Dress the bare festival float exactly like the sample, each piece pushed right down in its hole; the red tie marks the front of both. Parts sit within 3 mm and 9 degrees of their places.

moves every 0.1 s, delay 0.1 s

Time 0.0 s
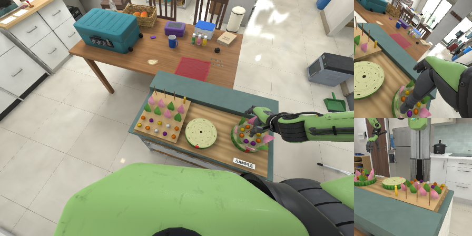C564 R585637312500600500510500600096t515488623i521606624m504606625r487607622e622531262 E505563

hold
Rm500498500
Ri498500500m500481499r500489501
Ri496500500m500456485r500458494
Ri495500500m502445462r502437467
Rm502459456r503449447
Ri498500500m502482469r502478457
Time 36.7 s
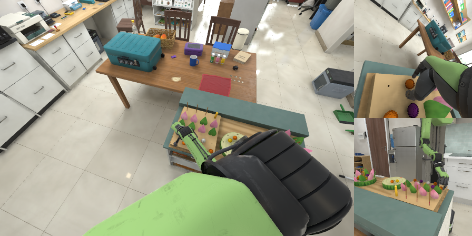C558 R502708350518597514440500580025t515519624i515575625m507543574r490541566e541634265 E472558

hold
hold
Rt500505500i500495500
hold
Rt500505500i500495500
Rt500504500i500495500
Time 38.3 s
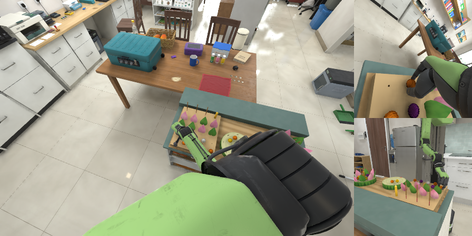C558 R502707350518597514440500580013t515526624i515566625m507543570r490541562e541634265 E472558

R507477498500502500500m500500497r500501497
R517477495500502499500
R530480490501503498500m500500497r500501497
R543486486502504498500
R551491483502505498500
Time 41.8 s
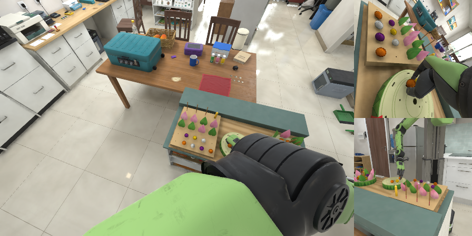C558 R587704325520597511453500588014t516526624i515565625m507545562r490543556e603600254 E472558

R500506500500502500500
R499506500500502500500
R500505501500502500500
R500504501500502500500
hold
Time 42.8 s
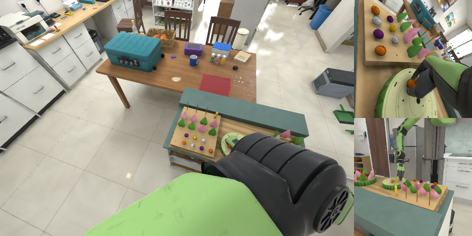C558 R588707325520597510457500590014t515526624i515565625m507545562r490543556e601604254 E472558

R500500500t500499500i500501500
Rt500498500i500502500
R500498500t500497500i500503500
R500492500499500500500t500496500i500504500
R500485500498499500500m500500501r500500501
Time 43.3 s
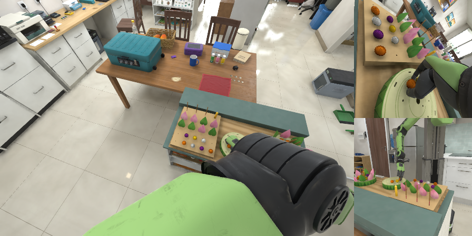C558 R587706325520598509457500590019t515523624i515569626m507545562r490543556e601603253 E472558

R499481500498498500500i500503500m500499505r500499505
R495481500498498500500m500499506r500497506
R484484501499496499500m500500506r500498507
R470489502501495497500t501500500m499500506r500499505
R457493502502496497500m499499505r500500504
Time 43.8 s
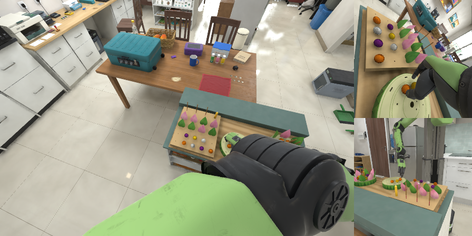C558 R583697325521597508453503588023t515521624i515572626m507545569r490540563e606595256 E472558

R449496503503497497500m500500502
R445498503503497497500m500500502
R444500503502496497500m500500502
R444500503502494497500
R444500503502492498500
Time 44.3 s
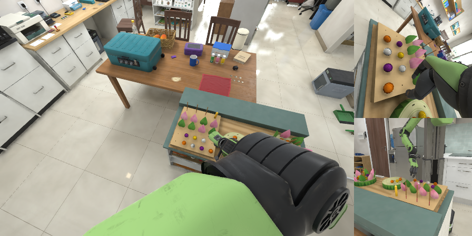C558 R557696327526596513447502585022t515521624i515573626m506544574r490540566e595609249 E472558

R444499503502492498500
R444500502501492499500
R444500502501492499500
R446502502501492500500
R450505503501493501500
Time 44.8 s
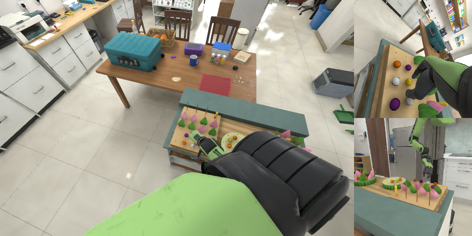C558 R528696330526595520435502576022t515521624i515573626m506544574r490540566e572625244 E472558

R456509502500495502500
R469511501500497502500
R482511500500498502500
R492507499500499501500
hold
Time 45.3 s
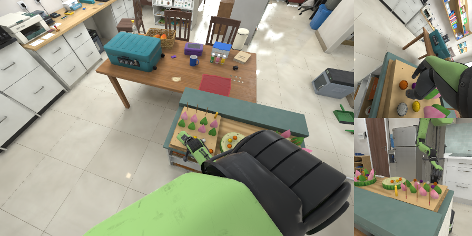C558 R512701331522595522430500571022t515521624i515573626m506544574r490540566e555631244 E472558

hold
R500509500t500499500i500501500
R501517501t500498500i500502500
R501521501
R500518501
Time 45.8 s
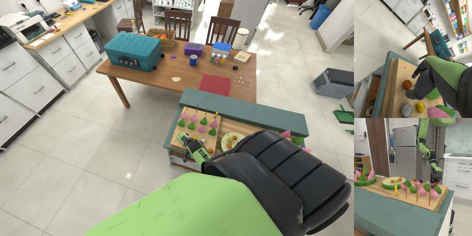C558 R512705331522595522430500571024t515520624i515574626m506544574r490540566e553632245 E472558

R500512500
hold
hold
hold
Rt500506500i500494500
hold
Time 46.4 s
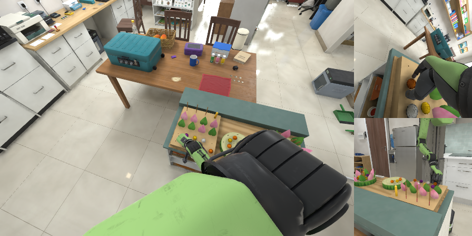C558 R512709331522595522430500571025t515519624i515575626m506544574r490540566e552632247 E472558

Ri500494500
Rt500504500i500493500
Rt500504500i500493500
Rt500504500i500498499
Rt500504499i501493498m500500499
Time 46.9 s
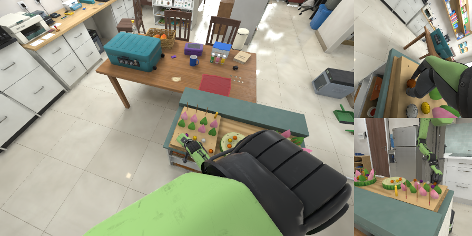C558 R512709331522595522430500571015t515526625i515567626m506544574r490540566e552632247 E472558

Rt500510497i501488496m500500497r500500497
Rt501514496i502484496
Rm500500497r500500497
R500495500m500500497r500500497
R500488500i502484495m500500497
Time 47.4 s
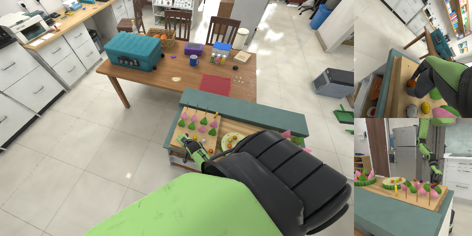C558 R512709331522595522430500571013t516527624i515566626m506544571r490540563e552632247 E472558

R500482499m500500497r500500497
R501478499
R507476500500501499500t500515496i502485496m500500497r500501497
R516474501500502498500
R529477502501502497500m500500497r500501498
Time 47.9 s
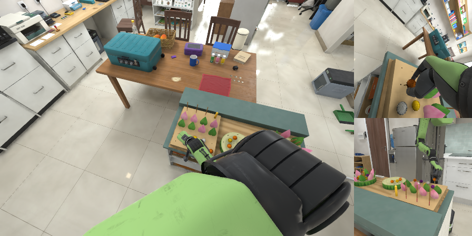C558 R514699331523595522430500572014t515526624i515565625m506544566r490541558e555631244 E472558

R543482502501502496500
R552487502501503495500t501514496m500501498r500501499
R556492503501503495500
R556496504501503496500
R556498504501503497500
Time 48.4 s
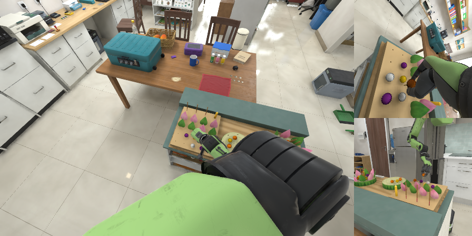C558 R537692332531593522434504575014t515526624i515566626m506545563r490542557e576623246 E472558

R556499504501503498500
R557499504500502498500
R557500505t500512497i502487496m500500499r500501499
R556500505499501499500t500507499i501491498
R556500505498501500500t500506499i501493498m500500501
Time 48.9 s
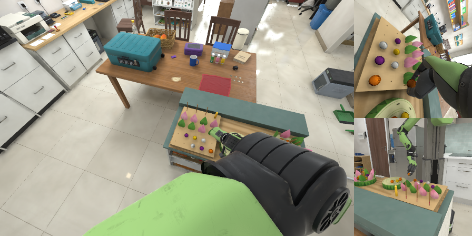C558 R567691333534592521437505577014t515526624i515566626m506545563r490543556e599605254 E472558

R556501505498501501500r500499501
R556503505498503502500r500499502
R556504505498505502500
R553507504499508503500
R549511503501512504500
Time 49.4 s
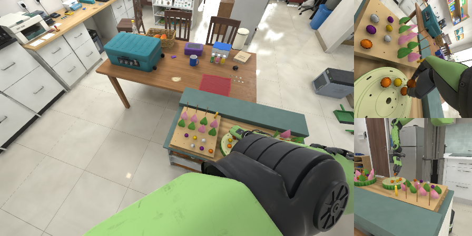C558 R596692336532593516441506581015t515525624i515566625m506545564r490542557e610590264 E472558

R538514502502514505500t500508498i501492498m500499501
R524516501502514504500t501510498i502491498
R512513501502510503500m500500499r500501499
R504507501501505501500
Rt500509498
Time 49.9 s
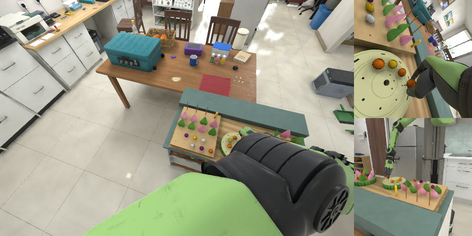C558 R610699336528595512459500591014t515526624i516566626m506544564r490543557e606595264 E472558

hold
hold
hold
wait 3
R499501500500501500500
R499503500500502500500
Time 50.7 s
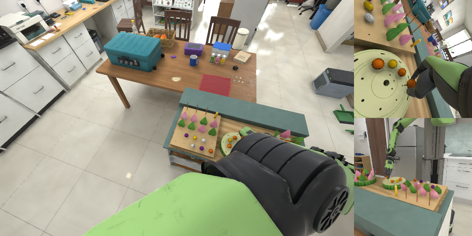C558 R610699336528595512459501591014t515526624i516566626m507545563r490543557e606596264 E472558

R499504501500503500500
R500504501500503500500
R500504501500503500500
R501504501500503500500t502509498r500500499
R501504501500503500500
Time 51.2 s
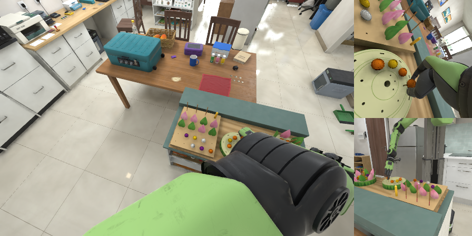C558 R610701336529595511463500593014t515526624i516566626m507545563r490543557e605598263 E472558

R500504501500503500500
R499504500500503500500
R499505500
R500506500500502500500
R500506500500502500500
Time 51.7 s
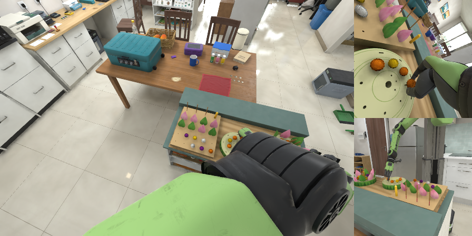C558 R610703337529595510468500595014t516526624i516566626m507545563r490543556e603601263 E472558

R500506500500503500500
R499506500
R499505500500502500500
R500505500500502500500
hold
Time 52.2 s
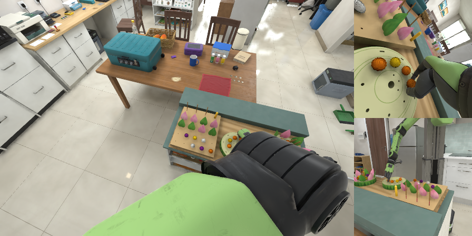C558 R610706337529595509472500596014t516526624i516566626m507545563r490543556e600604263 E472558

Rt500509498
Rt501510498i501489497
Rt501512497i501487496
Ri501488497
Rt501505499i501495499
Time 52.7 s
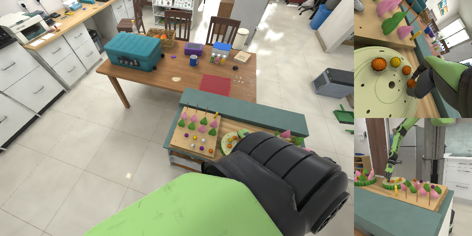C558 R611707337530595508473500596014t515526624i515566625m507545563r490543556e599605263 E472558

R500499500t500499500i501501500
Rt500498500i501502500
R500499500t500497500i500503500
R500495500t500496500i500504500
R500488500499500500500t500497500i500504500m500500501
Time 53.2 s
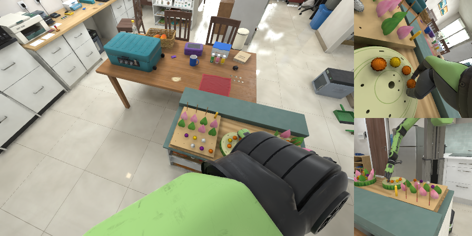C558 R610707337529595508473500596017t515524624i516568626m507545563r490543556e600604263 E472558

R500483500499499500500t500499500m500499505r500498505
R499480500498498500500m500498507r500497506
R493482500498494498500m500499507r500498507
R485485501499489496500m500500506r500499505
R474491501500486494500r500500504
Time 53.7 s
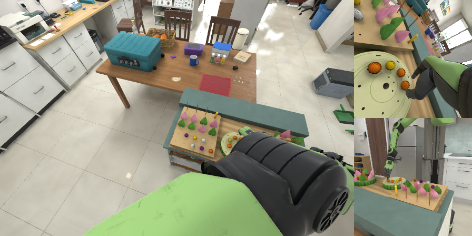C558 R609699337530595507469503595021t515522624i516572626m506543570r490540562e606596264 E472558

R464496501501485493500
R459500501502484493500i499500500
R459500502502483493500m500500501r500500501
R460500501503483492500
R458500501503483492500
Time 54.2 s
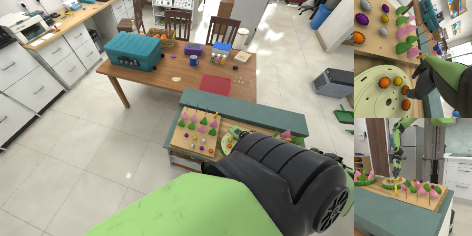C558 R593697338538591518445507583021t515522624i515573626m507543574r490540566e605598262 E472558

R454500501504484493500
R449500502504486495500
R446499503503494499500
R445499505500503503500
R445499505498509507500
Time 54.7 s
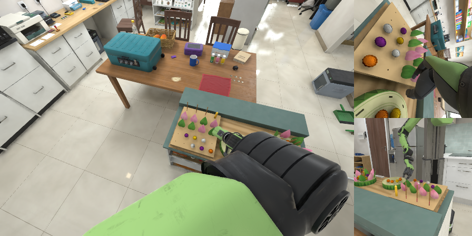C558 R568696340541585532428509568021t515522624i515573626m507543574r490540566e594610256 E472558

R445499505497510509500
R445499505497510510500
R445499506496510510500
R446499505495509510500
R447499505496507510500
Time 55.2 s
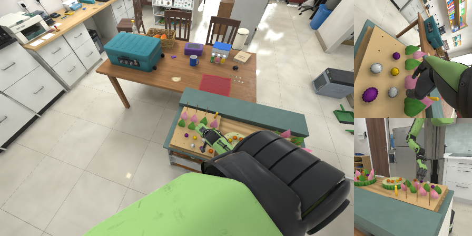C558 R540696343532592522439503579021t515522624i515573626m507543574r490540566e574625255 E472558

R453501504496506509500
R462505503496504508500
R475509502498503506500
R487513501499502504500
R494511500
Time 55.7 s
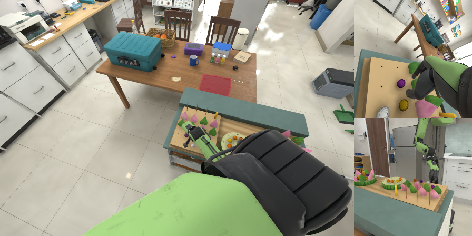C558 R518698345520597513447500585021t515522624i515573626m507543574r490540566e557632257 E472558

hold
R499501500500500500500
hold
Rt500498500i500501500
R500506500t500497500i500502500
R500514501500499500500
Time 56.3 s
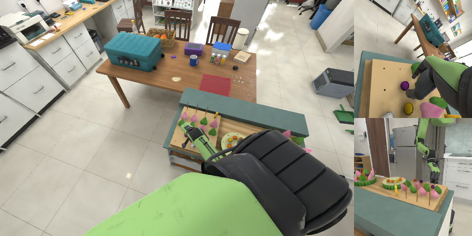C558 R517701345519597512448500585021t515522624i515573626m507543574r490540566e555632258 E472558

R500519502
R500520501
R500514500
R500506500
hold
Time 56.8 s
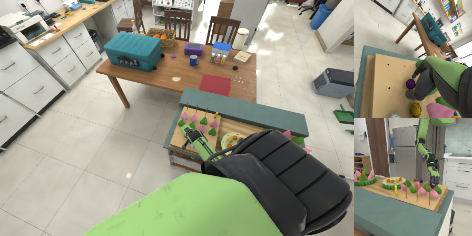C558 R517709345519598512447500585025t515519624i515575626m507543574r490540566e552633260 E472558

hold
Rt500502500i500497500
Rt500505500i500494500
Ri500494500
Rt500504500i500494500
Rt500503500i500494500
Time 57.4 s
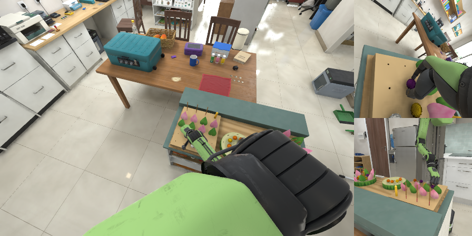C558 R517709346519598512447500585018t515523624i515569626m507543574r490540566e552633260 E472558

Rt499503500i500494499
Rt500504500i500498499
Rt500502500i501495499
Rt501508498i502490498m500500498r500500498
Rt501513497i502485496m500500497r500500497
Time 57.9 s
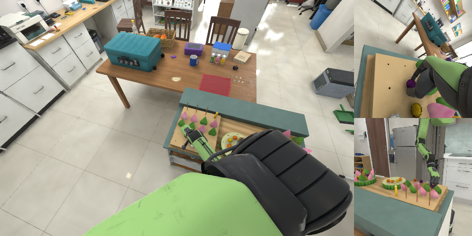C558 R517709346519598512447500585015t515525625i515566626m507543574r490540566e552633260 E472558

Rt501514496i502484495m500500497
R500495499m500500497r500500497
R500487499m500500497r500500497
R500480500m500500497
R501477500500501500500m500500497r500500497
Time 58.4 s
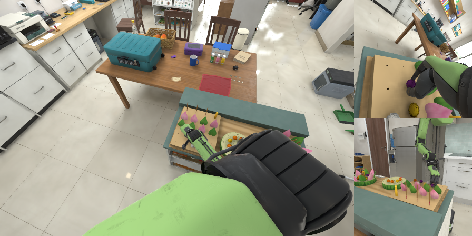C558 R517706345519597512447500585013t515526624i515565625m507543569r490540561e553633259 E472558

R506475499500503500500
R514472498499504499500i502485496m500500497r500501497
R528474496500506498500
R542479494500508498500t502514497m500500497r500501498
R551487492501509499500
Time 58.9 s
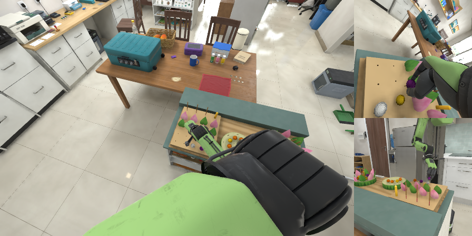C558 R525693344521597511453501588013t515525624i515564625m507544565r490541557e562630257 E472558

R555493492501509499500
R555497492501508499500m500501499r500501499
R555499493500507499500
R553500493500504499500
R550500493
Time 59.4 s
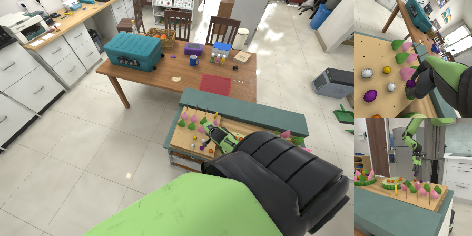C558 R553690340524597508466500594014t516525624i515564625m507544563r490543556e586617256 E472558

R540499495500499498500
R529500497500498498500
R515500499
R505500499500499499500
hold
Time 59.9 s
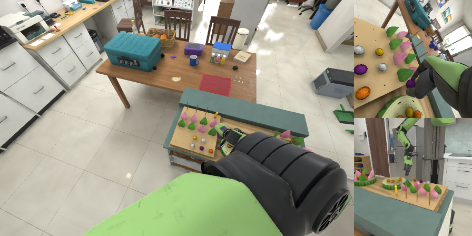C558 R568690338525596509465500594014t516525624i515564625m507545563r490543556e600604259 E472558

hold
R500500500
B500500494
B500500480
B500500461
R501500499 B500500445
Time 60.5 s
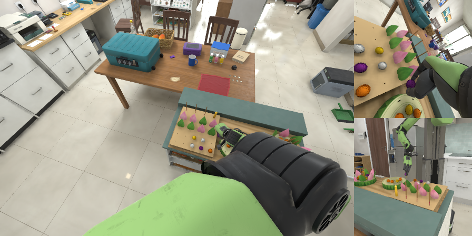C558 R569690338526596509464501593014t516525624i515564625m507545563r490543556e600604258 E472558

B500500435
R502500499 B500500432
B500500436
B500500444
B500500459
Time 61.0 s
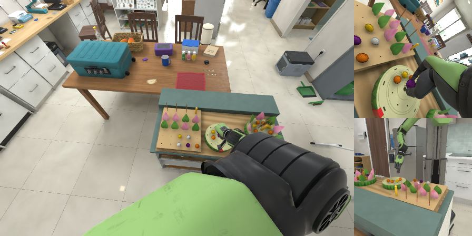C558 R569690338526596509464501593014t516525624i515564625m507545563r490543556e600604259 E472558

B500500476
R498499501
hold
hold
hold
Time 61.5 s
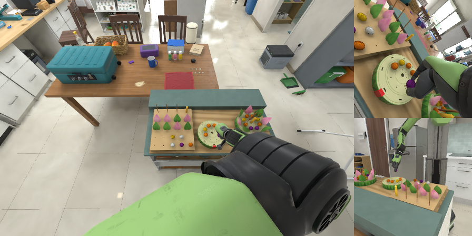C558 R569690338526596509464501593014t516525624i515564625m507545563r490543556e600604259 E472558

hold
hold
R500509502500503502500
R501518503500506503500
R501521502499507504500t501515496i502486496r500501500
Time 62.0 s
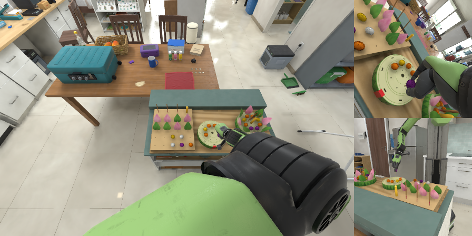C558 R569691338525596509466500594014t516525624i515564625m507545563r490543556e599605259 E472558

R501518501499506503500
R500511501
R500504501500501501500
hold
hold
